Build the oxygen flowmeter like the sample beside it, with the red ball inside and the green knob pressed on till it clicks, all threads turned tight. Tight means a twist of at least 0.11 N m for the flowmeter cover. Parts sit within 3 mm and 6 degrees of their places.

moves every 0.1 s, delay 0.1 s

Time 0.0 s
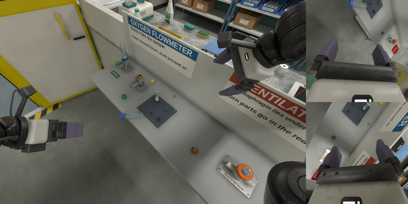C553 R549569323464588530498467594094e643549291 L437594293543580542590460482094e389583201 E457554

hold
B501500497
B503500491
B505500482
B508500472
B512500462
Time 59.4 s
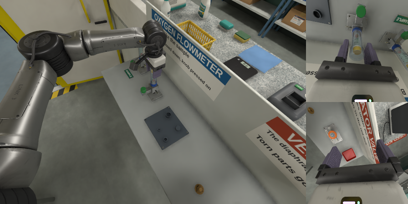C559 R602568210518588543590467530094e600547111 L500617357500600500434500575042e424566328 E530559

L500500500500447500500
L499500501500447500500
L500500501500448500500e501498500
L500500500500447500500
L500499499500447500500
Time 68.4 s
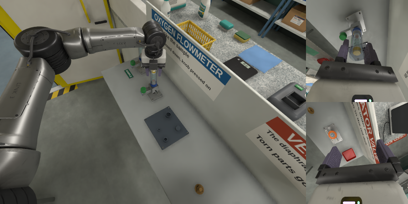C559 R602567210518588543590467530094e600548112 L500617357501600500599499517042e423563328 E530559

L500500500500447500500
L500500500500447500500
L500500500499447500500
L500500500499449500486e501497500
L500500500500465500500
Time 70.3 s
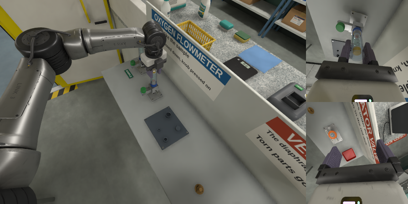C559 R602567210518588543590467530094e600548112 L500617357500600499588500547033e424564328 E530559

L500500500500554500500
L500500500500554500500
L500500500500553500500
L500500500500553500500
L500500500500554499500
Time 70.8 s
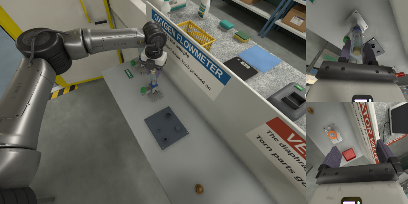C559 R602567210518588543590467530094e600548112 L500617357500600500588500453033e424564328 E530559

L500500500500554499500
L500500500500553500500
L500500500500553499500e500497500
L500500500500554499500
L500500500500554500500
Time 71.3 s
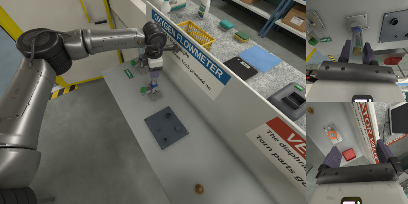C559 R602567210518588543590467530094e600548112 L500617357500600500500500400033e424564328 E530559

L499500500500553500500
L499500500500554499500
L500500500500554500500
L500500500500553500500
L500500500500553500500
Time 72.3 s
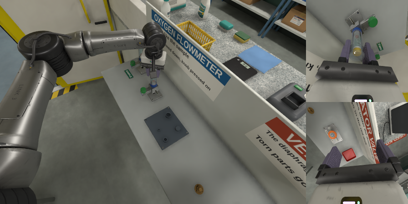C559 R602568210518588543590467530094e600548111 L500617357500600500408500539033e423566328 E530559

L500500500500535500509
L500500500500517500500
L500500500500506500500
hold
hold
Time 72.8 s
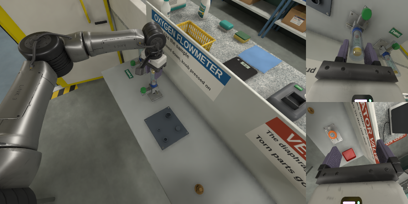C559 R602568210518588543590467530094e600548111 L500617357500600500426500567042e423567328 E530559

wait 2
L500500501500478500500
L500500501500456500500e501497500
L499500500500447500500
L499499500500447500500
L500500500499447500500
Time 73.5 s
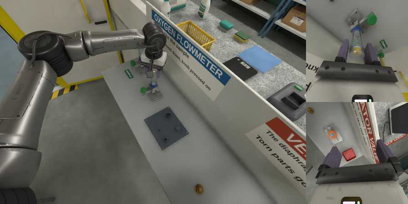C559 R602568210518588543590467530094e600548111 L500617357500600500401500513042e423566328 E530559

L500500500500446500500
L500500500500446500500e501496500
L500500500500447500500
L500500500500447500500
L500500500500446500500
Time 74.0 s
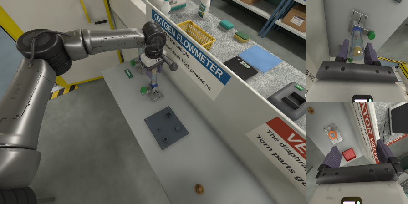C559 R602567210518588543590467530094e600548112 L500617357500600500434500425042e424565328 E530559

L500500500500446500500
L500500500500447500500
L500500500500447500500
L500500500500447500500e500497500
L500500500500447500500
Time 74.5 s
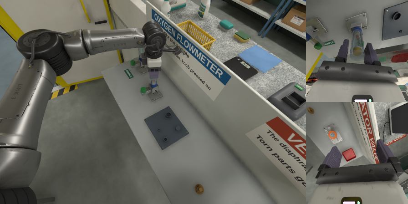C559 R602567210518588543590467530094e600548112 L500617357500600500526500403042e423565328 E530559

L500500500500446500500
L500500500500446500500
L500500500500447500500
L500500500500447500500e500498500
L500500500500447500500
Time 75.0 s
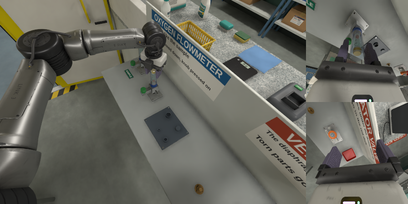C559 R602568210518588543590467530094e600548111 L500617357500600500595500468042e423565328 E530559

L500500500500446500500
L500500500500446500500
L500500500500447500500e501496500
L500500500500447500500
L500499500500446501500
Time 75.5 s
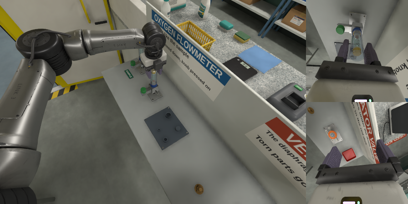C559 R602567210518588543590467530094e600548111 L500617357500600500579500561042e423563328 E530559

L500500500499450500485
L500500500500466500500
L500500500500483500500
L500500500500494500500
hold
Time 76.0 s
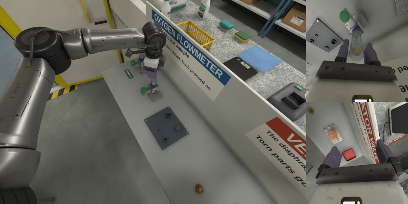C559 R602567210518588543590467530094e600548111 L500617357500600500528500596035e424563328 E530559

hold
hold
L500500500500500500492
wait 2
L500500501500521500500
L500501501500543500500
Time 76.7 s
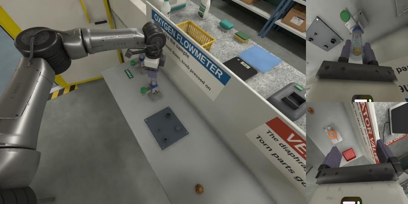C559 R602567210518588543590467530094e600548111 L500617357500600500538500593033e424564328 E530559

L500501500500551500500
L500501500500551500500e500500500
L500501500500552500500
L500501500500552500500
L500501500500552500500
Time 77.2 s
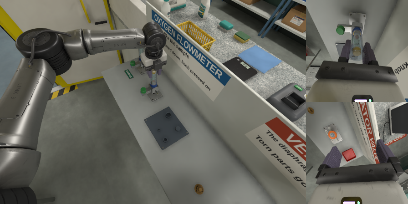C559 R602568210518588543590467530094e600548111 L500618357500600500595500532033e424564328 E530559

L500501500500552500500
L499501500500552500500e500499500
L499501500500552500500
L499501500500552500500
L499501500500551500500
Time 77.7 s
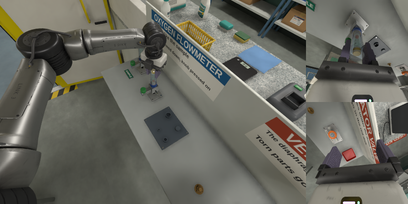C559 R602568210518588543590467530094e600548111 L500617357500600500575500434033e424565328 E530559

L499501500500551500500
L499501500500552500500
L499501500500552500500
L499501501500552500500e500499500
L499501501500552500500
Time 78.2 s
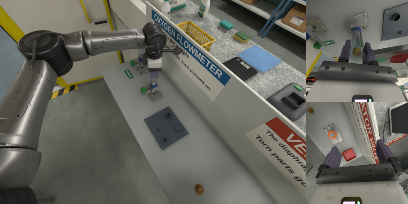C559 R602568210518588543590467530094e600548111 L500618357500600500499500400033e424566328 E530559

L499501501500551500500
L499501501500551500500
L499501501500552500500
L499501501500552500500
L499501501500551500500
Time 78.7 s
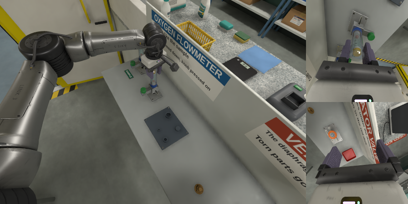C559 R602568210518588543590467530094e599548111 L500618357500600500413500451033e423567328 E530559

L499501501500544500500
L499501501500537500500e501498500
L499501501500534500500
L499501501500533500500
L500501501500533500500
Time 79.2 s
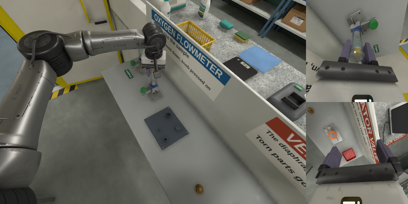C559 R602567210518588543590467530094e600548111 L500618357500600500402500520033e423566328 E530559

L500501501500533500500
L500501501500533500500
L500500501500532500500
L499500501500522500500
L499500500
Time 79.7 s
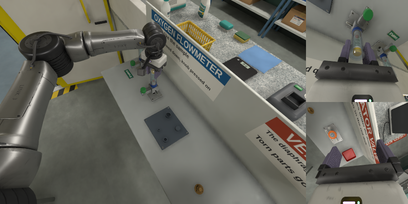C559 R603567210518588543590467530094e600548111 L500618357500600500425500566034e423567328 E530559

hold
hold
L499500500500500500500
hold
hold
hold
L499500500500500500517
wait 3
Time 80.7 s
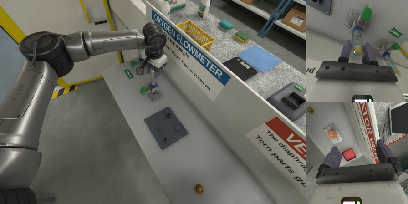C559 R602568210518588543590467530094e600548111 L500618358500600500426500567039e424567328 E530559

hold
hold
L500499500
L500496500
L499491500500501500500
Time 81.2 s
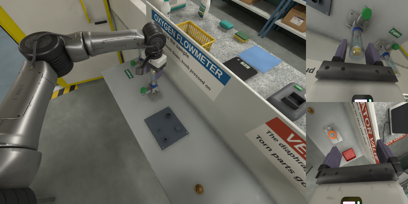C559 R602568210518588543590467530094e600548111 L500618358500600500426500567050e423567328 E530559

L500484500
L499479499500499500500
L498475498501497498500
L496473495503494497500
L492473492505491495500
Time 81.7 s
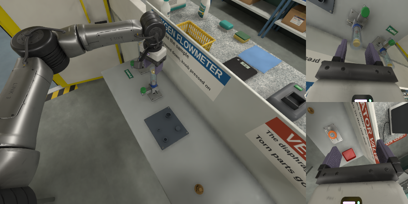C559 R602568210518588543590467530094e600548111 L499606356503600502423501564050e421562328 E530559

L488475488506488493500
L484478484506487492500
L481481480506486491500
L479485479505486491500
L479489478505487491500
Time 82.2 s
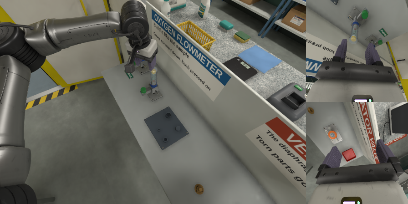C559 R602568210518588543590467530094e600548111 L491595349514598514412506546050e407559325 E530559

L480492479504488491500
L482496482503490492500
L487499487502493495500
L493500492501496497500
hold
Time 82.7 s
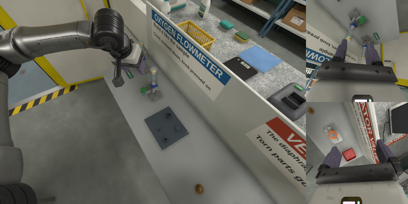C559 R602568210518588543590467530094e600548111 L482592339524594524406516530050e391560318 E530559

hold
L500500500500500500500
hold
hold
hold
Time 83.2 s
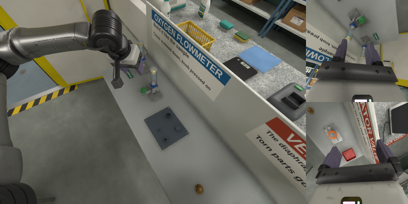C559 R602568210518588543590467530094e600548111 L482592339524594524406516529050e390560318 E530559

hold
hold
hold
hold
hold
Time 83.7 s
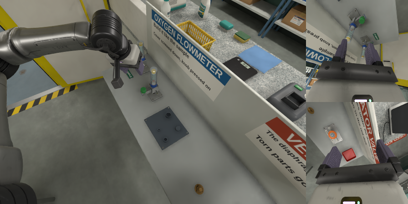C559 R602568210518588543590467530094e600548111 L482592339524594524406516529050e390560318 E530559

done
